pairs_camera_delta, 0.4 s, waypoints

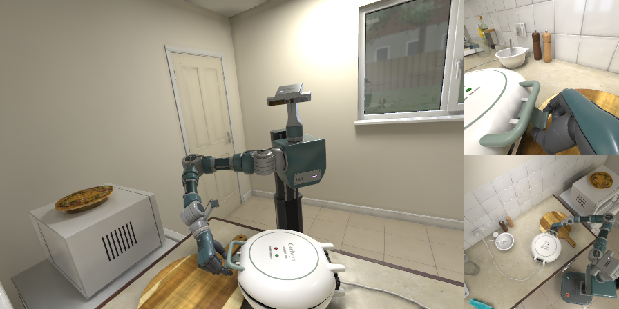R -7 361 672, 73 68 3, -19 26 -95, 1, tips 18 35 123, 16 59 124, 6 45 63, -10 41 57, -22 41 51. Camera 586, -14 -96 -25

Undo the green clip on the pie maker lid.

position x=-6 y=-3 z=+1 rotation rx=+0.0 ry=+0.1 rz=+0.3 grip=+5 thumb thumb_x=-2 thumb_y=-4 thumb_z=+1 index index_x=-1 index_y=+4 index_z=+1 middle middle_x=+0 middle_y=-1 middle_z=+5 ring ring_x=-1 ring_y=+1 ring_z=+2 little little_x=+1 little_y=-1 little_z=+2
